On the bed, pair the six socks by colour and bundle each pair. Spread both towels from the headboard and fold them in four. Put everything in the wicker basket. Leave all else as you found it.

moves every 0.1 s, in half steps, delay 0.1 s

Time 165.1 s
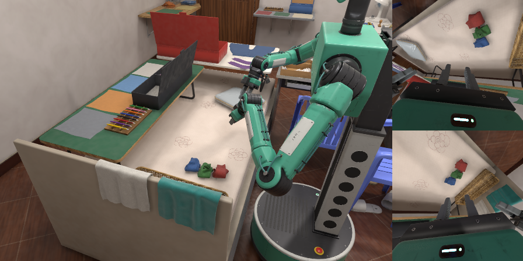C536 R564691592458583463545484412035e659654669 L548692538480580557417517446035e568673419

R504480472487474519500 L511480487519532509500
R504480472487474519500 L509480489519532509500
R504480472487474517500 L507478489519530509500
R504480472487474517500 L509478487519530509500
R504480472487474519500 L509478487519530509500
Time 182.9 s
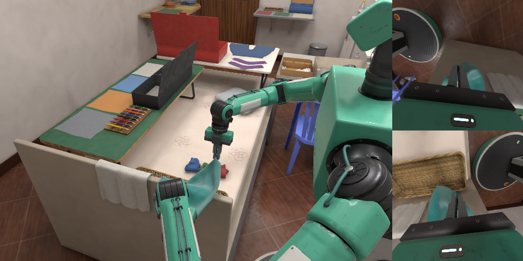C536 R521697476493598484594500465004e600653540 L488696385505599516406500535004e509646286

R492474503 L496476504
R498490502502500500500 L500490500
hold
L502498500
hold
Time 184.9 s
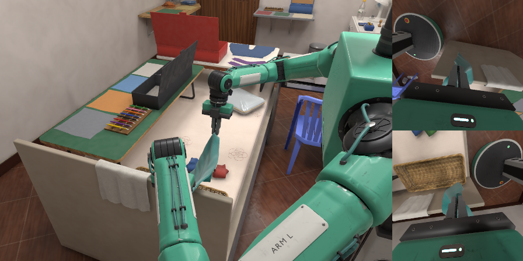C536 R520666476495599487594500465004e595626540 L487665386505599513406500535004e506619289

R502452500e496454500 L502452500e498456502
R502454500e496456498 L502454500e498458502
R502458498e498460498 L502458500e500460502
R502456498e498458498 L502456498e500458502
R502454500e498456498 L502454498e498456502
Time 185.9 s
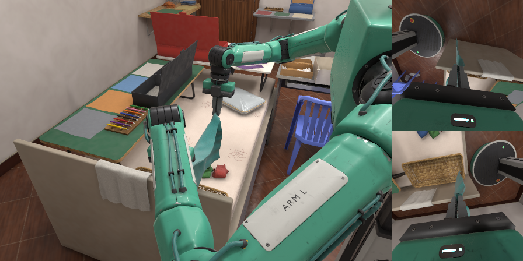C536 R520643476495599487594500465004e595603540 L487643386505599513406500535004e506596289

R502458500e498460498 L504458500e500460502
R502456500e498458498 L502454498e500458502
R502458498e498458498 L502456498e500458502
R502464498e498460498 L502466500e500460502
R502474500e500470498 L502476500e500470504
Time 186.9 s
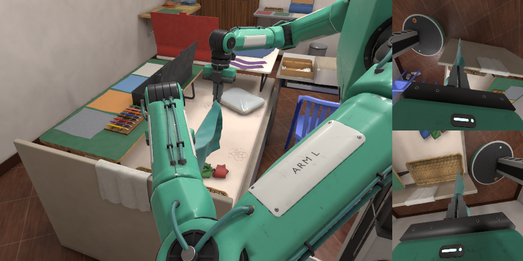C536 R520630476495599487594500465004e595588540 L487630386505599513406500535004e506581289

hold
hold
hold
hold
hold
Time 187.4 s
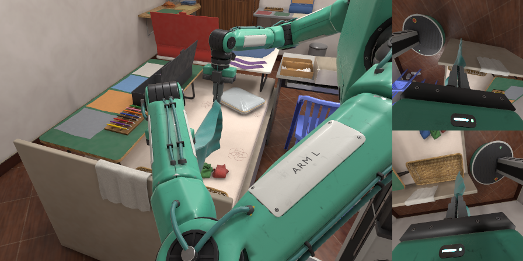C536 R520630476495599487594500465004e595588540 L487630386505599513406500535004e506581289

hold
hold
hold
hold
hold
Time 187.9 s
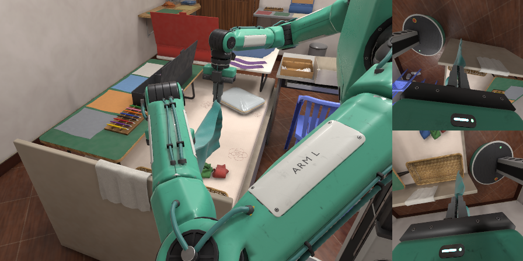C536 R520630476495599487594500465004e595588540 L487630386505599513406500535004e506581289

hold
hold
hold
hold
hold
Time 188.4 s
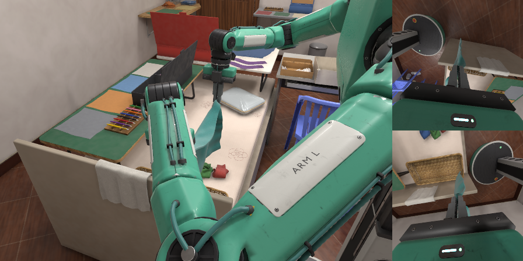C536 R520630476495599487594500465004e595588540 L487630386505599513406500535004e506581289

hold
hold
hold
hold
hold
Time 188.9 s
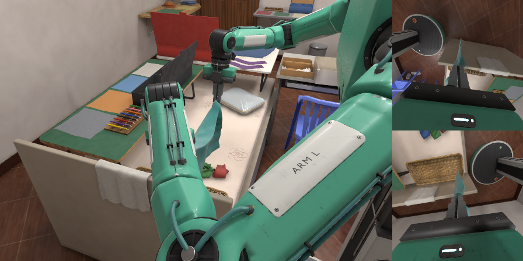C536 R520630476495599487594500465004e595588540 L487630386505599513406500535004e506581289

hold
hold
B500499500
B500494500
R502498500 B501487499
B501479499
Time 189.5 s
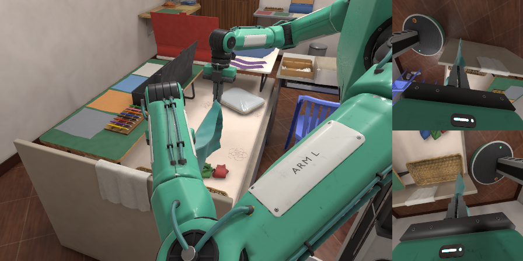C536 R520630477495599487594500465004e596588541 L487630386505599513406500535004e507581289

L505496508 B502472499
B502464498
B503458498
B503452498
B503446497
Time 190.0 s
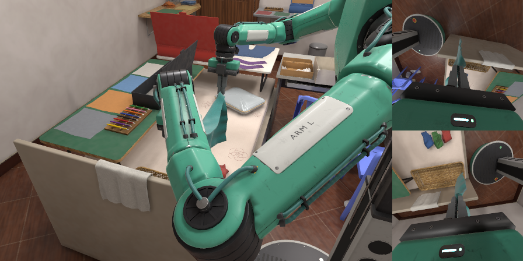C536 R525630493495599487593500464004e601587556 L491630402505599513407500536004e510581305

B503441497
B504436497
B504433497
B504429496
B504427496
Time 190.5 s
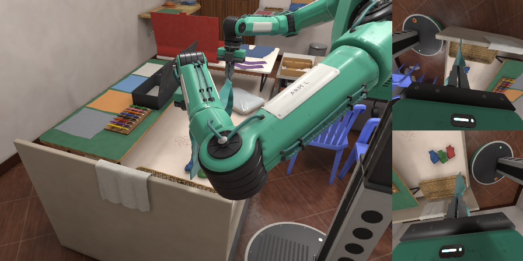C536 R536630527495599487593500463004e611588586 L502630437505599513407500537004e518581336

B505425496
B505425496
B504425496
B504425496
B504426496
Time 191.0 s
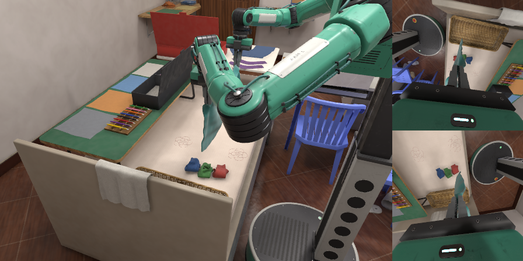C536 R549630566495599487592500462004e625588623 L513630476506599513407500538004e528581375

B504429496
B504432497
B504436497
B504440497
B503445497
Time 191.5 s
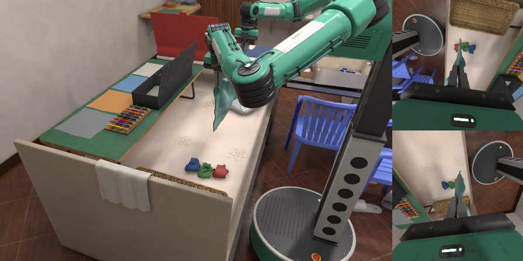C536 R561630601494599487592500461004e639588658 L525630512506599512408500539004e539581411

B503451498
B502457498
B502464498
B502471498
B502478499
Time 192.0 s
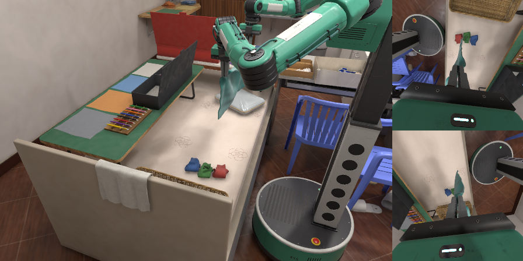C536 R570630624494599487592500460004e648588682 L533630535506599512408500540004e546581435

B501485499
hold
hold
hold
hold
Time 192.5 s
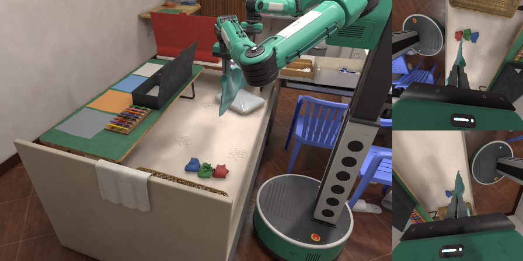C536 R572630629494599487592500460004e650588688 L534630540506599512408500540004e548581442

hold
hold
hold
hold
hold
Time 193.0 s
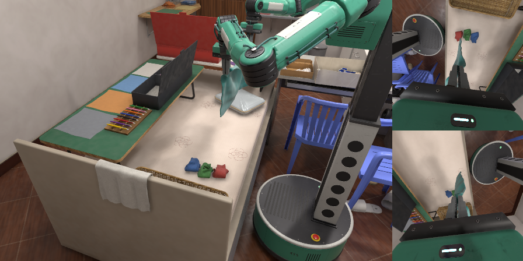C536 R571630629494599487592500460004e651588688 L534630540506599512408500540004e548581442

hold
hold
hold
hold
hold
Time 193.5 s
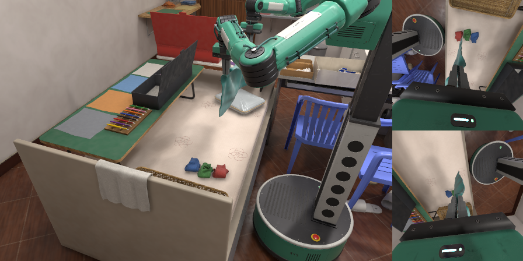C536 R571630628494599487592500460004e651588688 L534630540506599513408500540004e548581442

hold
hold
hold
hold
hold
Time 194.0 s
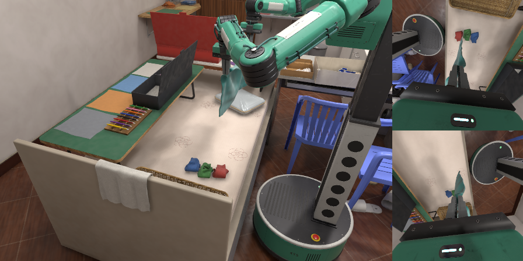C536 R571630628494599487592500460004e651588688 L534630540506599513408500540004e548581442

hold
hold
hold
hold
hold
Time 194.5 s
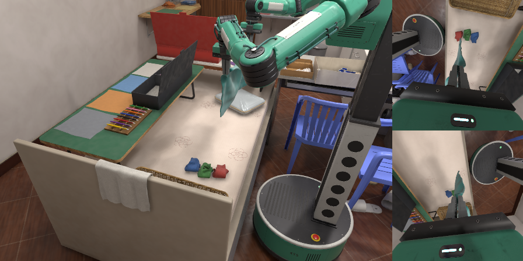C536 R571630628494599487592500460004e650588688 L534630540506599513408500540004e548581442

hold
hold
hold
hold
R491498513 L493498513
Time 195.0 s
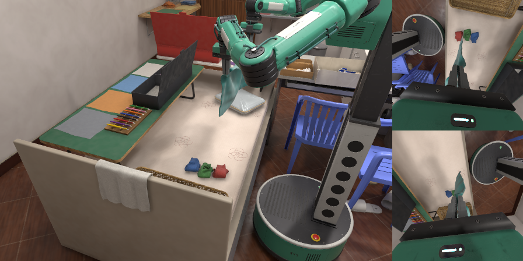C536 R571630628494599487592500460004e650588688 L534630540506599513408500540004e548581442

R478498530500500502500 L480498528500500502500
R463498549500498504500 L467498544500500504500
R454498563502498504500 L456498555502498504500
R449498570502500504500 L452496562502498504500
R447498570502500506500 L452496564502498506500
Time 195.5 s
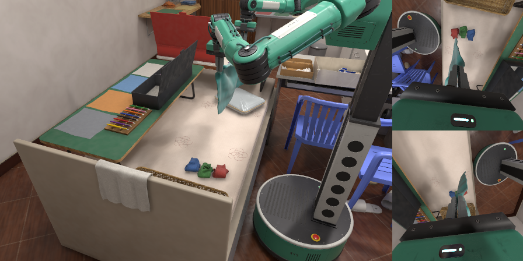C536 R563630639493599488592502461004e649586689 L526630549504599513408499539004e544583450

R449496568502498506500 L454496561502498506500
R451496568504498506500 L454498559502498506500
R449496566 L452496560502498506500
R447496566502500506500 L452496562502500506500
R447496568502498506500 L452496562502500506500
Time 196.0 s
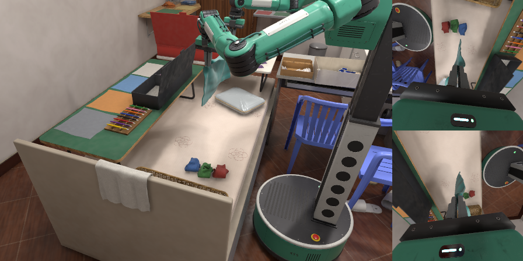C536 R549630657490599489592505462004e645583688 L513630566500599515408495538004e539584467

R449496570502498506500 L452498562502498506500
R449496568502498506500 L452498560502498506500
R449496566504500506500 L452496560502498506500
R449496566504500506500 L452496560502498506500
R449496566504498506500 L452496560502498506500
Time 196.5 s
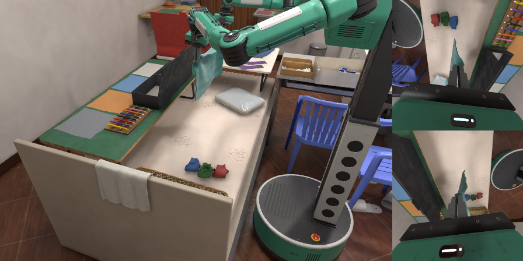C536 R535630675486599490593510463004e637581686 L500630582496599516407491537004e536582485

R449496568 L452498560502498506500
R449496566502500506500 L454496557502498506500
R458496553502500506500 L463496547
R471494536 L474496532502500504500
R487494517 L487496515
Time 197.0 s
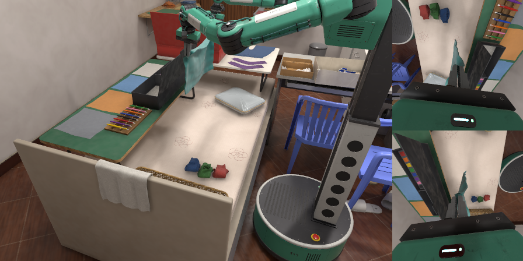C536 R522630692483598491593513465004e625577682 L488630597493598517407487535004e536578503

R498494502
hold
hold
hold
hold
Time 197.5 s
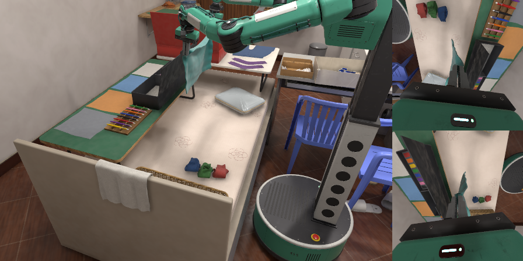C536 R521629693482598492593514465004e623576681 L487629598492598518408486536004e536578506

hold
R502496496 L502498496
hold
hold
R502496496
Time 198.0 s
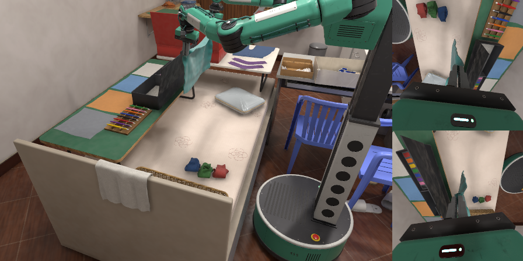C536 R521629693482598491593514465004e623576681 L487629598492598518408486536004e536578506

hold
hold
hold
R502500496 L502500498
R502506496e490502497 L502506496e498502506
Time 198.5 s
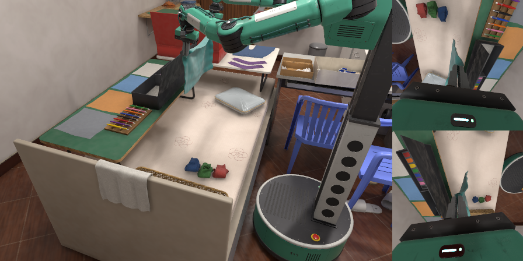C536 R521629693482598491593514465004e623576680 L486629598492598518408486536004e536578506

R502514498e490510497 L502514496e498510506
R504520498e492522497 L502522496e498522506
R502526498e490530495 L502526498e501528508
R502534498e489536493 L502534498e501536508
R502538498e489542493 L502538498e503542508
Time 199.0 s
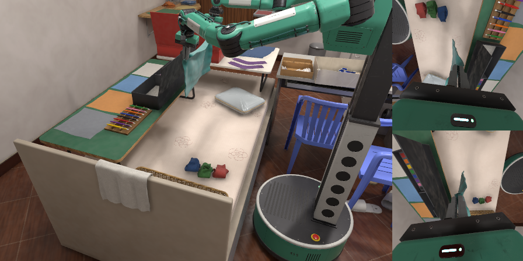C536 R521635693482598491593514465004e623580681 L487635598492598518408486536004e535582506

R502544496e489546493 L502546496e503546508
R502552496e489548491 L502552496e503550508
R502554496e489548491 L502554496e505550510
R502548498e489546493 L502548498e503546510
R502540498e492544495 L502540498e501542508
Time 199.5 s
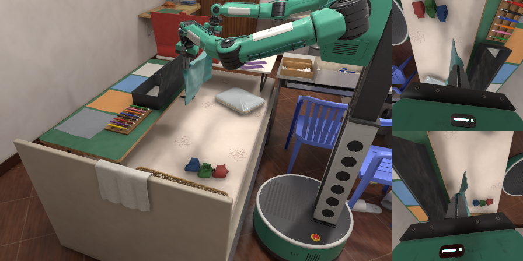C536 R521649693482598491593514465004e623592680 L486649598492598518408486536004e536594506

R504540498e492544495 L502542498e501544508
R504542496e489544493 L502542498e503546508
R502542496e489544493 L502544498e503544508
R502542498e489544493 L502542498e501544508
R502540498e489544493 L502542496e500544506
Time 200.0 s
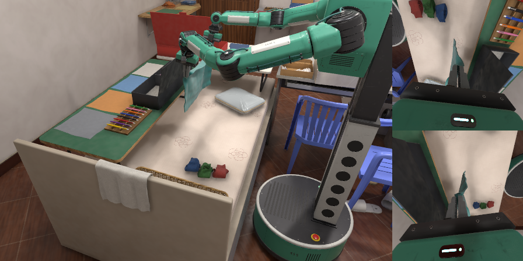C536 R521660693482598491593514465004e623604681 L486661598492598518408486536004e536606506

R502540498e489544493 L502540496e502544506
R502540496e489542493 L502540496e503542508
R502538496e492540495 L502540498e503540508
R502538496e492540495 L502538498e501540508
R502538498e492542495 L502538498e501542508
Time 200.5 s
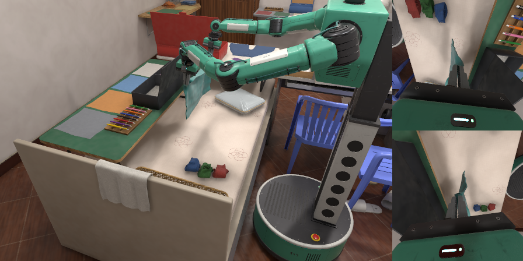C536 R521672693482598491593514465004e623615680 L486672598492598518408486536004e536617506

R502540498e489544493 L502540498e503544508
R502540498e491544493 L502542498e503544508
R502540498e492542495 L502542498e500542506
R502542498e492544495 L502542496e500544506
R502540498e492544495 L502540496e500546506
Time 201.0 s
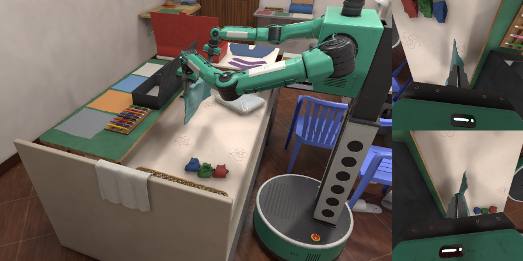C536 R521682693482598491593514465004e623626680 L486682598492598518408486536004e536628506

R502542496e491546493 L502542498e502546506
R502542498e491546493 L502544498e503544508
R502542498e491544493 L502542498e503542508
R502538498e492540495 L502538498e500542506
R502538496e492542495 L502538498e500544506
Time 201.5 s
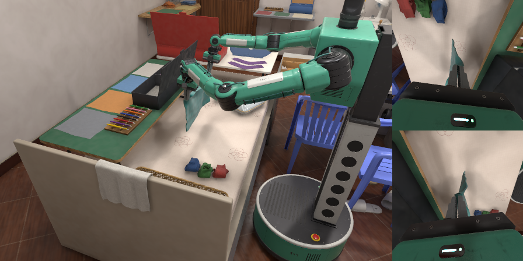C536 R521695693482598491593514465004e623638680 L487695598492598518408486536004e536640506

R502540498e492544495 L502542496e500544506
R502544498e491546493 L502546498e502546506
R502542498e492544495 L502542498e503544508
R502538498e492542495 L502540498e503542508
R502536498e492540495 L502536498e500540506
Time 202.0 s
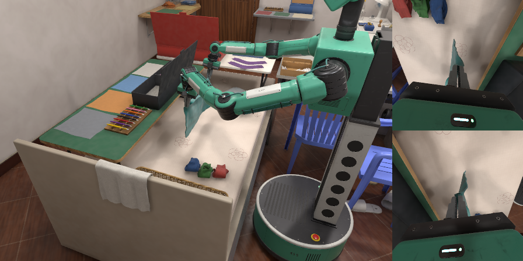C536 R521706693482598491593514465004e623650680 L487706598492598518408486536004e536651506

R502540496e492542495 L502540498e500542506
R502542498e492544495 L500542498e502546506
R502540498e492544495 L500542496e502546506
R502540498e492544495 L502540498e500544506
R502540498e492544495 L502540498e500542506
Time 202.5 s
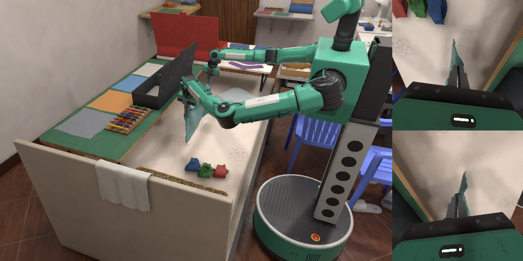C536 R521716693482598491593514465004e623661680 L486716598492598518408486536004e536663506

R502536498e492542495 L502536498e500542506
R502528498e492538497 L502530498e500538504
R502522498e492530497 L502524498e500530504
R502514498e492520497 L500516498e500520506
R502508498e492512495 L500508498e500512506
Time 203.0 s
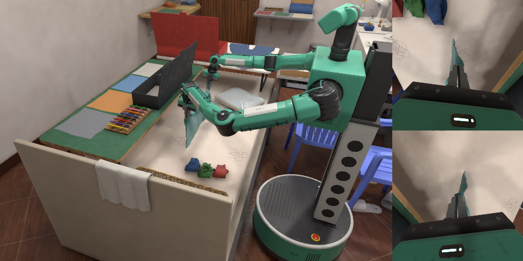C536 R521726693482598491593514465004e623671681 L487726598492598518408486536004e535673506

hold
L502500498
hold
hold
hold
hold
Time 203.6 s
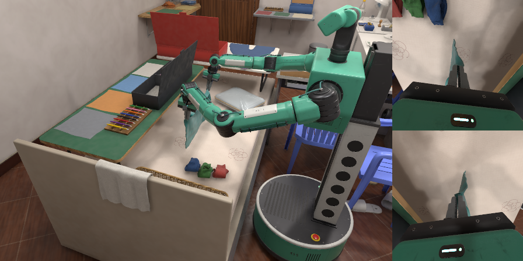C536 R521727693482598491593514465004e623672681 L486727598492598518408486536004e535674506

hold
hold
hold
R482498505502500502500 L482500505
R461500515504500502500 L463500513502498502500
R445504520506500502500 L447504518502498504500
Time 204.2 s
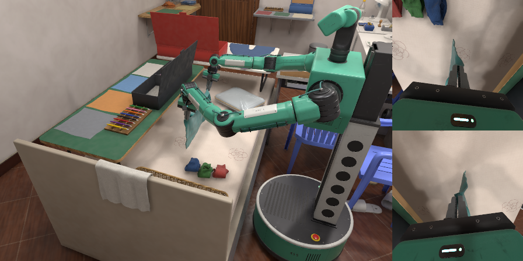C536 R520727693482598492592514465004e622672680 L485727598492598518408486536004e536674508

R443510522510500501500 L443512518
R455512517510500503500 L457514515502500506500
R475516510510502503500 L476516508
R504524498 L502524496500500506500
R527528488 L525530490
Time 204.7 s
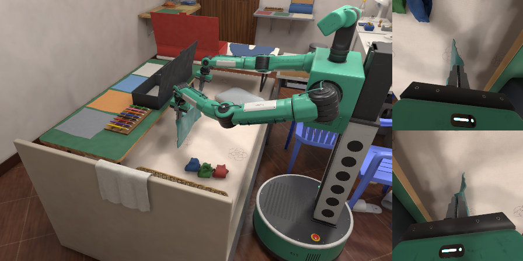C536 R507731698481598497592517465004e607668669 L474730603490598519408484535004e538670519

R545536483500500500500 L543536483
R549538478 L547536479
R549540478498498498500 L549540478500500498500
R545538481 L545540481500500496500
R543538481498500498500 L543538483
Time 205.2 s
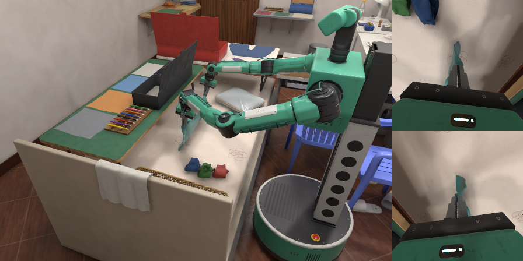C536 R517740695481598499592517465004e619677676 L483740599488598519408482535004e538679510

R543538483e529518510 L541538483500500496500e505524480
R543538483498500496500 L541538483e507520481
R541536483 L541538483500500498500
R543540483500500496500 L541540483500500498500
R543538483 L541538483500500496500
